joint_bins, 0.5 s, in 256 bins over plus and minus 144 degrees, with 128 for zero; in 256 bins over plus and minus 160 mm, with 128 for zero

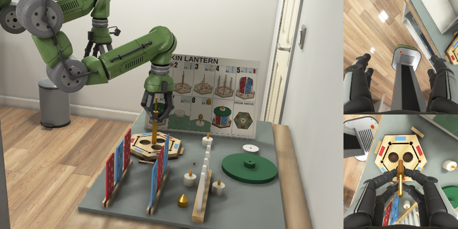R joints 0 -12 23 100 123 144 131, 410 -195 141, 0 0 -100, 99 -13 0, 10, tips 18 -13 147, 18 13 147, -18 5 145, -18 -5 145. L joints -6 -54 78 85 125 142 -128, 345 171 221, 0 0 -100, 20 -98 0, 126, tips 18 74 147, 18 -74 147, -18 -74 147, -18 74 147. Torso joints 835. Base. Camera -198 -1298 657, 48 80 -37, 87 -49 7

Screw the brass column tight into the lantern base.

128 128 125 131 127 129 147 0 128 128 128 128 128 128 128 128 128 128 128 128 128 128 128 128 128 128 128 255 128 128 128 128 128 128 128 128 128 128 128 128 128 128 128 128
